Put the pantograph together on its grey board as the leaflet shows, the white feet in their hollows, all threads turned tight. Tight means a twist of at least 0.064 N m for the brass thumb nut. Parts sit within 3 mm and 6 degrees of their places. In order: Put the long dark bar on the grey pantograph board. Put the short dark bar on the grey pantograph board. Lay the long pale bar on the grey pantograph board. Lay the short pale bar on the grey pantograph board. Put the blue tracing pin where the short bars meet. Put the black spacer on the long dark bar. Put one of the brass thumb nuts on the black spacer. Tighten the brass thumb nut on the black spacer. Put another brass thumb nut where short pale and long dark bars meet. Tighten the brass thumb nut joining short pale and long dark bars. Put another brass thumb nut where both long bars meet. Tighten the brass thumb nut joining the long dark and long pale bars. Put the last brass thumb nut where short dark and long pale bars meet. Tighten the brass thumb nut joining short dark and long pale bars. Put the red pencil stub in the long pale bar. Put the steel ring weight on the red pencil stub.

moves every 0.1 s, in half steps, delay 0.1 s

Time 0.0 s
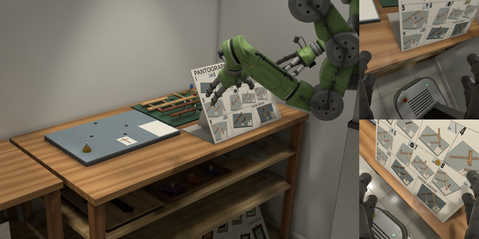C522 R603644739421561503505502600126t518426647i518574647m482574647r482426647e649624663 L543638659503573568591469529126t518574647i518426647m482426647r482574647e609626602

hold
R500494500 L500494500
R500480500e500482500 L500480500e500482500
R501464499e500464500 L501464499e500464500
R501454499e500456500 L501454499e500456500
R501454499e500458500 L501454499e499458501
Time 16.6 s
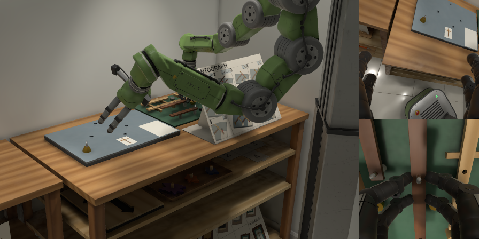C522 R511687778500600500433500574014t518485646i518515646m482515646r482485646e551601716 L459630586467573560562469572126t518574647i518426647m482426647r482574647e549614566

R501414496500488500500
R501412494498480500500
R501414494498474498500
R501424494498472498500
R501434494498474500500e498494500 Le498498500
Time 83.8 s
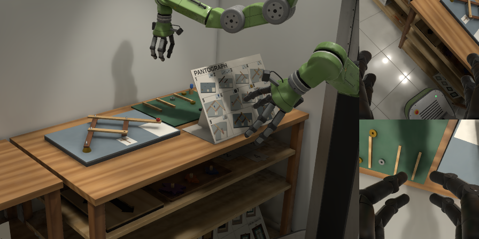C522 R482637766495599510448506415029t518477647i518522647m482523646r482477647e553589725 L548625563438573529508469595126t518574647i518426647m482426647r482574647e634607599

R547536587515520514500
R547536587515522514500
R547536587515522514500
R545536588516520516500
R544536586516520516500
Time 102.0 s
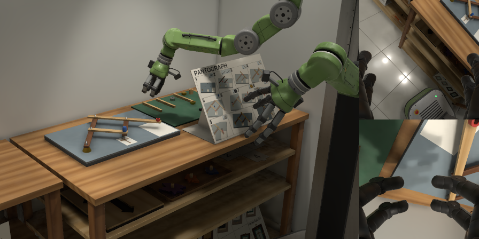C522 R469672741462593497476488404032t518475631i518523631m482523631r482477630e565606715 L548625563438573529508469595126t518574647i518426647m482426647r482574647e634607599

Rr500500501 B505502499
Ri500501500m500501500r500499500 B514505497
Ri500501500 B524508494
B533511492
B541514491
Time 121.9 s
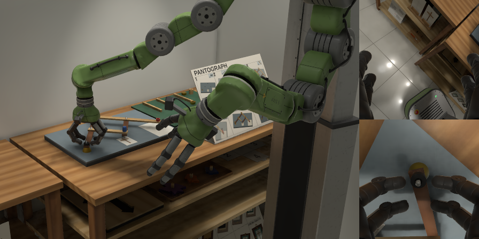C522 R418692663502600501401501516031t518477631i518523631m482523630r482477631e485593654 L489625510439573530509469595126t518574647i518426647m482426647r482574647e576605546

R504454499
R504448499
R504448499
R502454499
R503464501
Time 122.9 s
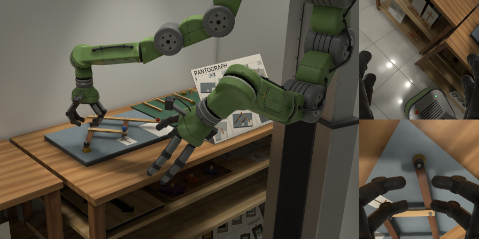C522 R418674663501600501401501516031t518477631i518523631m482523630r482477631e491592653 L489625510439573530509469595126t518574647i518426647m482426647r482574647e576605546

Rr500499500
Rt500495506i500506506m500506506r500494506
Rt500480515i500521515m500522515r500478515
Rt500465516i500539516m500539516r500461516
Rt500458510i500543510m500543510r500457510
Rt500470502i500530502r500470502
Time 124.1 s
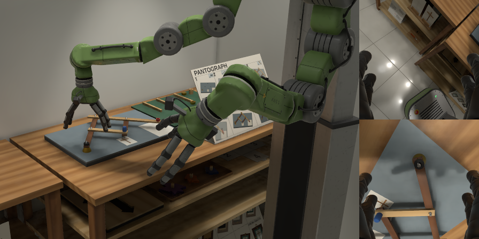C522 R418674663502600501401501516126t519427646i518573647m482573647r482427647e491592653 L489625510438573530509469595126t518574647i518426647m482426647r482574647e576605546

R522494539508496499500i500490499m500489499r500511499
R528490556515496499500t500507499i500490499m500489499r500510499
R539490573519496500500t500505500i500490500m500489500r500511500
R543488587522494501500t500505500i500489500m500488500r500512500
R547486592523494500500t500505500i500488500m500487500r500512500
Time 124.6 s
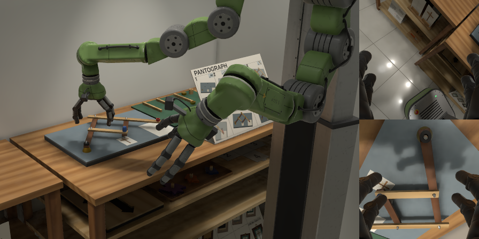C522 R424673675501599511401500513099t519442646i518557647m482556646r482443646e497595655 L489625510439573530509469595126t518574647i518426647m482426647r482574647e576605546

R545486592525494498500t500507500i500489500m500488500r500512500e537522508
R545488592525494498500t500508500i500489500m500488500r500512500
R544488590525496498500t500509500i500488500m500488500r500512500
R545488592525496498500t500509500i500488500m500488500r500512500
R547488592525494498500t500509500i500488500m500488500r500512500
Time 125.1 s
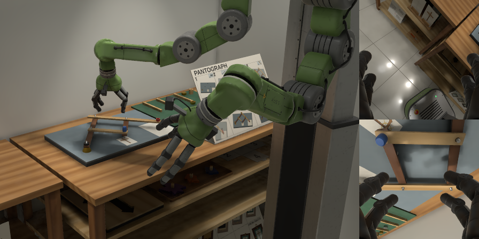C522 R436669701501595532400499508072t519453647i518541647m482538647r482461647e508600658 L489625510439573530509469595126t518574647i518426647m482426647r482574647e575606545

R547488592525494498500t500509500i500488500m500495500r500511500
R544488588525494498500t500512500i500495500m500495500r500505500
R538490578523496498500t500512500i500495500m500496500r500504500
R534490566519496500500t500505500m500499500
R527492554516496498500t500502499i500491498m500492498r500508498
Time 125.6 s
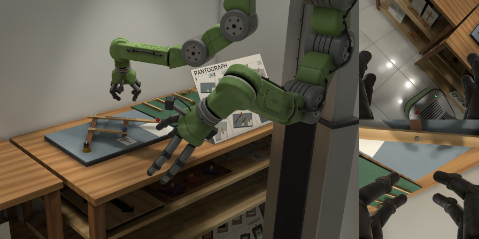C522 R448666726501586551400500503043t519469647i518527647m482527647r482473647e516604660 L489625510438573530509469595126t518574647i518426647m482426647r482574647e575606545

R521494541512498498500t500502500i500499500m500499500r500501500
R514496529508498499500t500502500i500498500m500498500r500502500
R510498518506500500500t500506499i500495499m500495499r500505499
R506498506t500503500i500502500m500501500r500498500
hold
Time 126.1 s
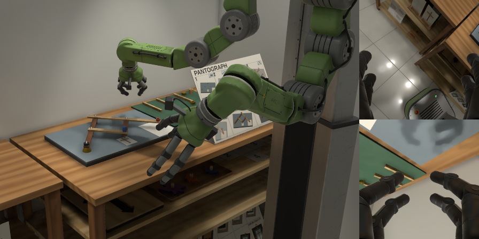C522 R453665737501581559400501501033t519473646i518522646m482523646r482478646e518605661 L489625510439573530509469595126t518574647i518426647m482426647r482574647e575606545

Rm500504501
hold
hold
B494499502
R503498501 B483496505
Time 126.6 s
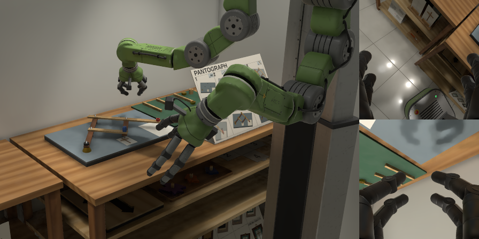C522 R453665737501580560400501501034t519475646i518525646m482525646r482476646e518605661 L489625510439573530509469595126t518574647i518426647m482426647r482574647e575606545

B471492508
B460489511
B450487514
B444486515
B440485516
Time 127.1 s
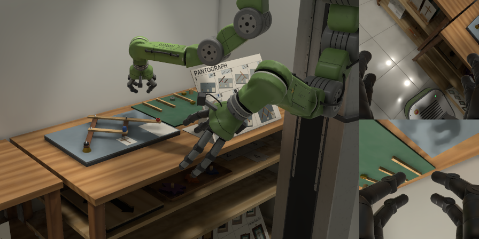C522 R464665746499580560400501497034t519475646i518525646m482525646r482475646e530605671 L509625520437573527505469595126t518574647i518426647m482426647r482574647e592606558

B439484517
B441484517
B445486515
B451488513
B459489511
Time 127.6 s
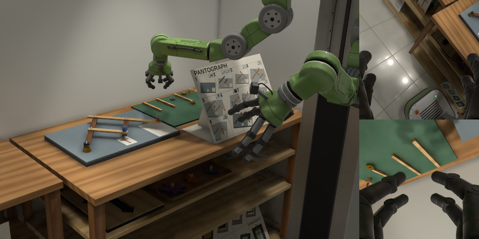C522 R480665761495580559400501491034t519475646i518525646m482525646r482475646e551605690 L539625539436573524500469595126t518574647i518426647m482426647r482574647e619606580

B469492509
B481495506
hold
hold
hold
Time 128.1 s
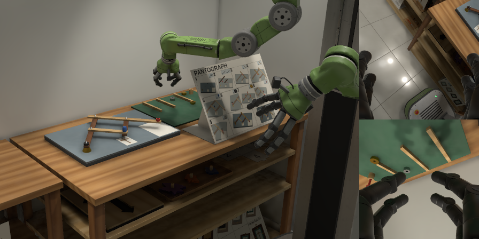C522 R486665767494580559401501488034t519475646i518525646m482525646r482475646e560605699 L550625546435573522497469595126t518574647i518426647m482426647r482574647e631606592

hold
hold
hold
R512500510496500501500
R519504512491498498500
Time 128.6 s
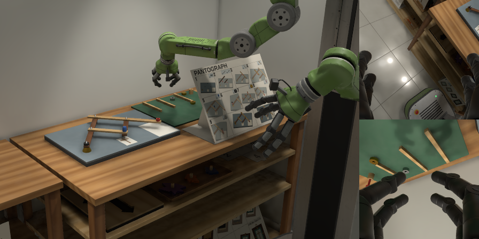C522 R485665766494580559401501488034t519475646i518525646m482525646r482475646e559605699 L549625546435573522497469595126t518574647i518426647m482426647r482574647e631606592

R531508522483498496500
R546512533474498495500
R558514543469496497500
R564514548466496495500
R566514549466496495500
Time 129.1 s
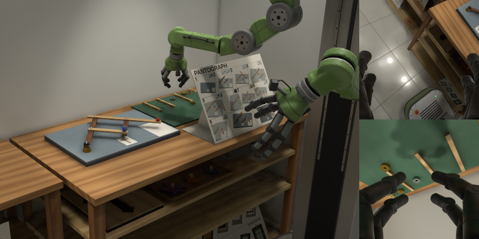C522 R497669774495591540401501485034t519475646i518525646m482525646r482475646e562604704 L549625545435573522497469595126t518574647i518426647m482426647r482574647e630606591

R566516551466496495500
R564516550466496495500
R562518548466496495500
R554524540471496496500
R542532532477496497500
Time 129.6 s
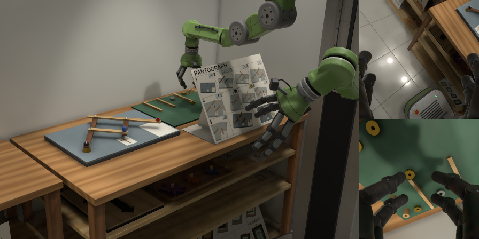C522 R514674787498600509402500481034t519475646i518525646m482525646r482475646e561599719 L549625546435573522497469595126t518574647i518426647m482426647r482574647e630606591

R527536519487498497500
R514534509494500499500
R509526502
R504516499
hold
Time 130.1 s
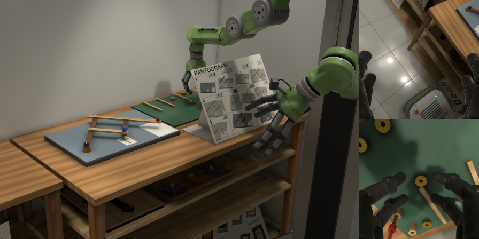C522 R519683790499600499402499480034t519475646i518525646m482525646r482475646e559597729 L549625546435573522497469595126t518574647i518426647m482426647r482574647e630606591

hold
hold
hold
R502508500
R502516498
R499526496
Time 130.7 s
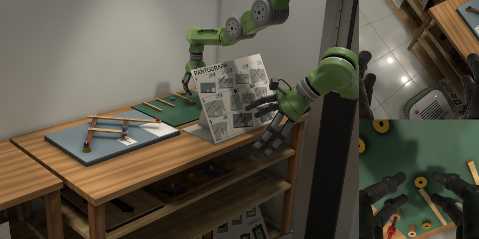C522 R518685790499600500402499480034t519475646i518525646m482525646r482475646e559597729 L549625546435573522497469595126t518574647i518426647m482426647r482574647e630606591

R499536496502500498500
R500534498
R500530498
R500524498
R502520498
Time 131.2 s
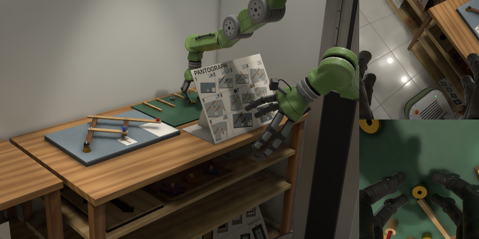C522 R518693789501600500402501480034t519475646i518525646m482525646r482475646e556597732 L549625546435573522497469595126t518574647i518426647m482426647r482574647e630606591

R504516499
R502510500
hold
hold
Rt500502500i500498500m500498500r500502500
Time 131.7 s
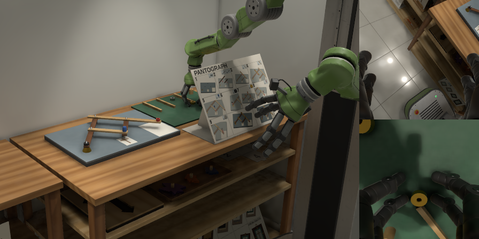C522 R518697789501600500402501480034t519475646i518525646m482525646r482475646e555597734 L549625546435573522497469595126t518574647i518426647m482426647r482574647e630606591

Rt500504500i500496500m500496500r500504500
Rt500504500
Rt500504500i500496500m500496500r500504500
Rt500504500i500496500m500496500r500504500
Rt500504500i500495500m500496500r500504500
Rt500504500m500496500r500504500
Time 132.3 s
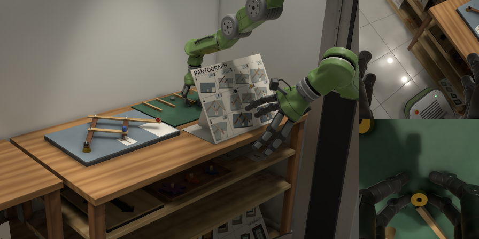C522 R518697789500600500402500480024t519481646i518521647m482520646r482480646e555597733 L549625546435573522497469595126t518574647i518426647m482426647r482574647e630606591

Rt500504500i500495500m500501500r500499500
Rt500504500i500495500
Rt500504500i500495500
Rt500504500i500495500
Rt500504500i500495500
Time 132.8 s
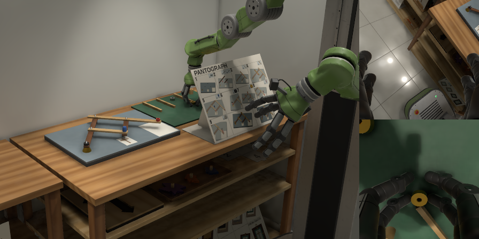C522 R517697789500600500402500480012t519487646i518515647m482520647r482480646e555597733 L549625546435573522497469595126t518574647i518426647m482426647r482574647e630606591

Rt500504500i500495500
Rt500504500i500494500
Rt500504500i500494499
Rt500504500i500493499
Ri500493499
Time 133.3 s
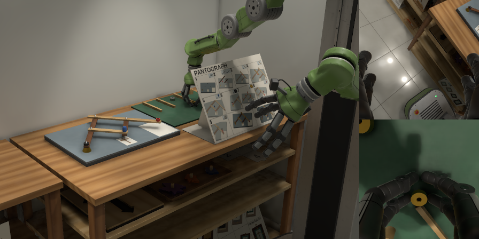C522 R517697789500600500402500480001t519493646i518510647m482520647r482479646e555597734 L549625546435573522497469595126t518574647i518426647m482426647r482574647e630606591

Rt500502499i500495498m500495499r500505499
Rt500507496i500488494m500487496r500513496
Rt500512494i500480490m500480493r500520493
Rt500506497i500489495m500489496r500510496
Rt500502499i500496498m500496499r500504499
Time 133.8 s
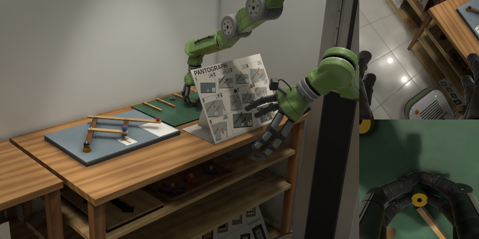C522 R518698789501600500402501480000t519495646i518506646m482518646r482482646e555597733 L549625546435573522497469595126t518574647i518426647m482426647r482574647e630606591

Rt500501499
Rt500501499i500497499
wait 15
Ri500496498
hold
hold
hold
hold
hold
hold
hold
hold
hold
hold
R502496500
R502488500
R502476500
R504458499
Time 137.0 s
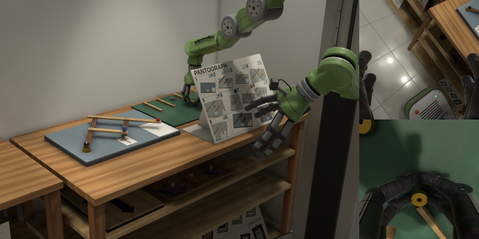C522 R518697789501600500402501480000t519494646i518507646m482518646r482481646e555597733 L549625546435573522497469595126t518574647i518426647m482426647r482574647e630606591

R504444499i500497499
R502444500
R502452500
R502466500
R502478502
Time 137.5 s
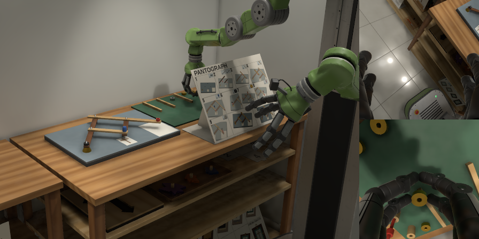C522 R518684789500600501402500480000t519494646i518507646m482518646r482481646e558597728 L549625545435573522497469595126t518574647i518426647m482426647r482574647e630606591

hold
R502496500
hold
hold
hold
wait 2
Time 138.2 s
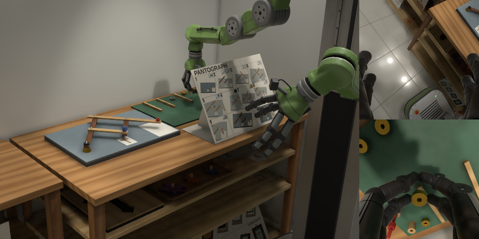C522 R518681789501600500402501480000t519494646i518507646m482518646r482481646e559596728 L549625546435573522497469595126t518574647i518426647m482426647r482574647e630606591

B503500500
B510502500
B521503500
B531505501
B540506501
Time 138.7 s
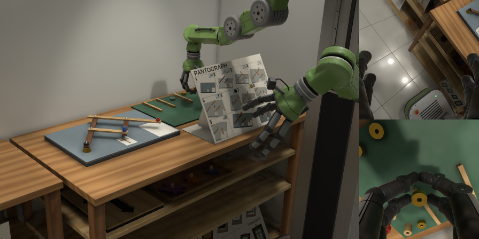C522 R514681786500600500402500480000t519494646i518507646m482518646r482481646e555596725 L546624542435573522497469595126t518574647i518426647m482426647r482574647e627606588

B547507501
B552507500
B554508500
B555508501
B553508501
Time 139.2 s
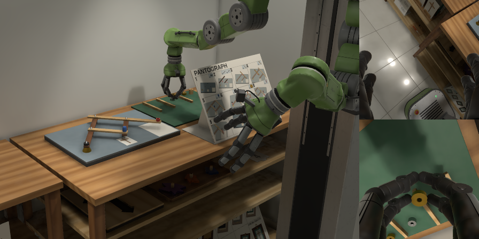C522 R493681766501600500402501479000t519494646i518507646m482518646r482481646e536596707 L524625522435573522497469595126t518574647i518426647m482426647r482574647e608606570

B549508501
B543507501
Rt500503500 B535505501
B526504500
Rt500503499i500496498 B515502500
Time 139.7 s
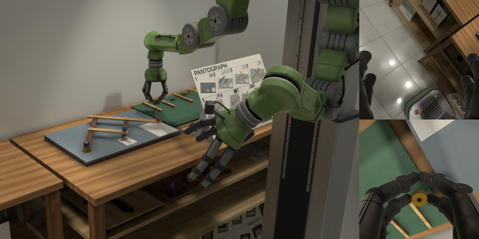C522 R474681749501600501402501479000t519494646i518507646m482518646r482481646e517596689 L507626505435573522497469595126t518574647i518426647m482426647r482574647e590606553

hold
hold
hold
hold
hold
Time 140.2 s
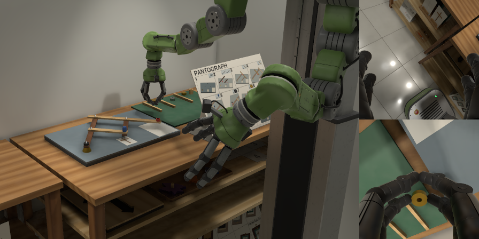C522 R474681748500600500402500479000t519494646i518507646m482518646r482481646e514596687 L507625505435573521497469595126t518574647i518426647m482426647r482574647e587606551

Rt500502499
L499502496
hold
hold
hold
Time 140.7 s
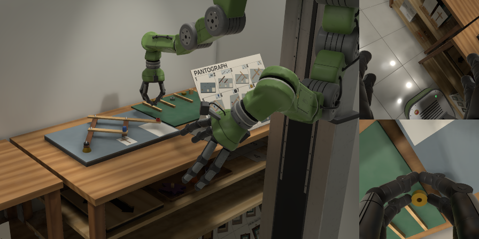C522 R473681747501600500402501479000t519494646i518507646m482518646r482481646e514596686 L506625504435573522497469595126t518574647i518426647m482426647r482574647e587606550

hold
L502500498
hold
hold
R495498497502496502500
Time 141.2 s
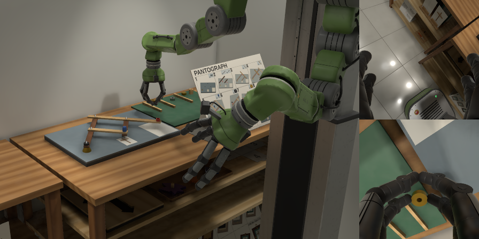C522 R473681748501600500402501479000t519494646i518507646m482518646r482481646e514596686 L506625504435573522497469595126t518574647i518426647m482426647r482574647e587606550

R487496495505490505500
R475494489510480510500
R462494484517470515500i500497499
R446494479524460517500
R436492477529454520500
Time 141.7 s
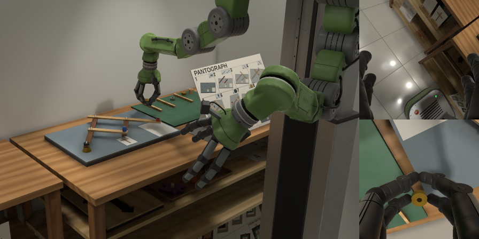C522 R465681745491599510408496461000t519494646i518507646m482518646r482481646e516599681 L506625504435573522497469595126t518574647i518426647m482426647r482574647e587606550

R431492474535450519500
R431492472538450516500
R429492464536448515500
R429492456535446511500
R431492445532442506500
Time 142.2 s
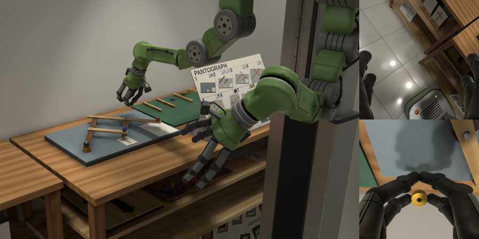C522 R445678738467590530437503422000t519494646i518507646m482518646r482481646e520606668 L506625504435573522497469595126t518574647i518426647m482426647r482574647e587606550

R433490436529440502500
R434490430529440500500
R438490427528442496500
R445490422525442491500
R454488418521442485500
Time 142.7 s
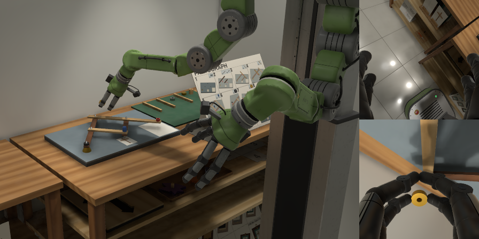C522 R426676719452582531487528405000t519494646i518507646m482518646r482481646e520609661 L506625504435573522497469595126t518574647i518426647m482426647r482574647e587606550

R463488414518442480500
R469488410515442476500
R475488409513442475500i500496498
R479488410510442471500
R488486415507444466500
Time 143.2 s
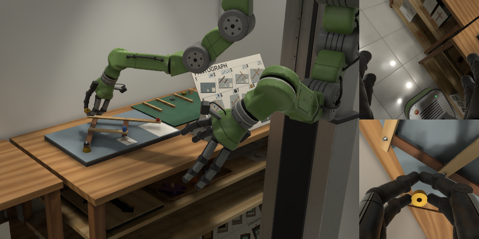C522 R416673695456588519545539420000t519494646i518507646m482519646r482481646e516608657 L506625504435573522497469595126t518574647i518426647m482426647r482574647e587606550

R502488420504448462500
R507490425502452461500
R509490429500454461500
R509490435497458466500
R509492445496464470500
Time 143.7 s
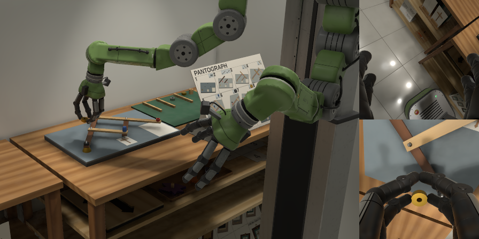C522 R417671673483598507587519453000t519494646i518507646m482519646r482481646e504602655 L506625504435573522497469595126t518574647i518426647m482426647r482574647e587606550

R507500456495470477500
R507512464494476481500
R505526476495484487500
R504532489499492494500
R503528495500496498500
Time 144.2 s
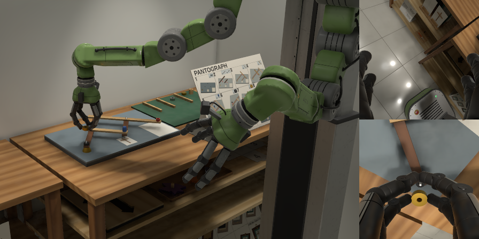C522 R418675663500600501597501474000t519494646i518507646m482519646r482481646e494597653 L506625504435573522497469595126t518574647i518426647m482426647r482574647e587606550

R502516498
R502506500
hold
hold
hold
hold
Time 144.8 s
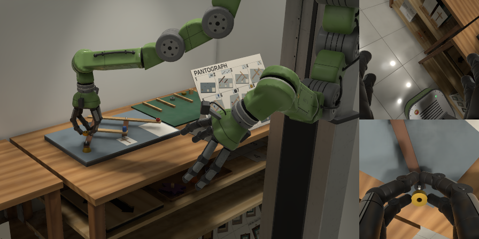C522 R418679663500600501597500476000t519494646i518507646m482519646r482481646e493597653 L506625504435573522497469595126t518574647i518426647m482426647r482574647e587606550

R502506500
R502514500
R502516500t500502499
R502516500
R502516500
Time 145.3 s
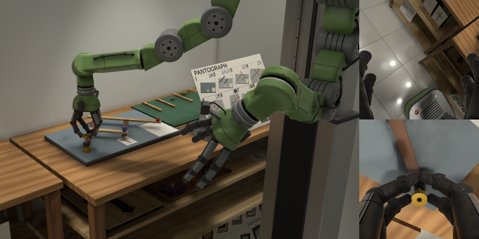C522 R418682663500600501597500475000t519494646i518507646m482519646r482481646e492597653 L506625504435573522497469595126t518574647i518426647m482426647r482574647e587606550

R502514500
R502508500
R502506500
hold
hold
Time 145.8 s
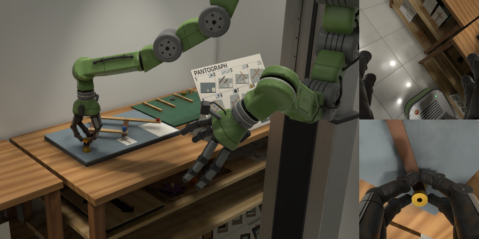C522 R418686662500600501597500476000t519494646i518507646m482519646r482482646e491598653 L506625504435573522497469595126t518574647i518426647m482426647r482574647e587606550

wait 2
Rt500499499i500499499m500496498r500503499
Rt500491501i500508501m500500499r500499500
Rt500483501i500517501m500505500r500494500
Rt500482501i500518501m500506501r500493501
Rt500488500
Rt500495500r500497500
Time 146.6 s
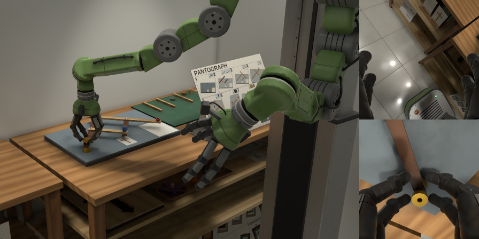C522 R418686662500600501597500475024t519479647i518519647m482522646r482478646e491598653 L506625504435573522497469595126t518574647i518426647m482426647r482574647e587606550

Rt500499500i500502500m500501500
Rt500501500
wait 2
R501498496
R500496490
R499494484498500500500
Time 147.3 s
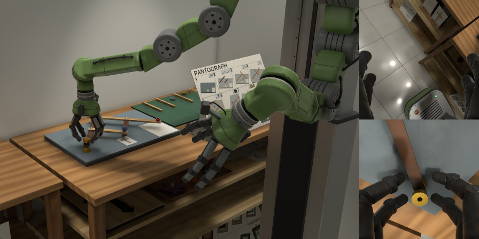C522 R418686662500600501597500475034t519475647i518525647m482525647r482475646e491598653 L506625504435573522497469595126t518574647i518426647m482426647r482574647e587606550

R498492482t500503500i500497500m500497500r500502500
R499494486t500505500i500495500m500495500r500504500
R500496490t500505500i500495500m500495500
Ri500496500m500496500r500504500
Rt500503499i500495499m500495499r500504499
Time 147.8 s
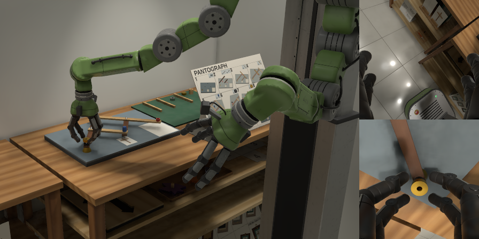C522 R417685658500600500597500475025t519480647i518521647m482521647r482478646e490597652 L506625504435573522497469595126t518574647i518426647m482426647r482574647e587606550

Rt500508497i500489496m500489496r500510497
Rt500501500i500499500m500499500r500501500
Rt500498501i500502501m500503501r500499501
R504498499
R504500499t500501501i500499501m500499501r500500501
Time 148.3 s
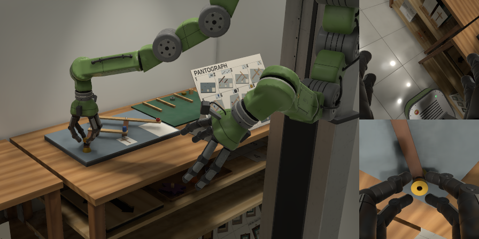C522 R417685658500600500597500475019t519482646i518517646m482517646r482482646e490597652 L506625504435573522497469595126t518574647i518426647m482426647r482574647e587606550

Rt500505500i500495500m500495500r500504500
hold
Rt500506500i500495500m500494500r500505500
Rt500505500i500495500m500495500r500504500
Rt500505500i500495500m500495500r500504500
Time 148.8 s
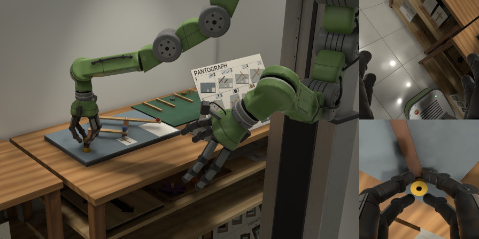C522 R417685658500600500597500475009t519488647i518513647m482512647r482486646e490597652 L506625504435573522497469595126t518574647i518426647m482426647r482574647e587606550

Rt500505500i500495500m500495500r500505500
Rt500505500i500495500m500495500
R502498502500504500500t500504500i500495500m500495500r500504500
R502498500500524500500r500505500
R502498500500548500500
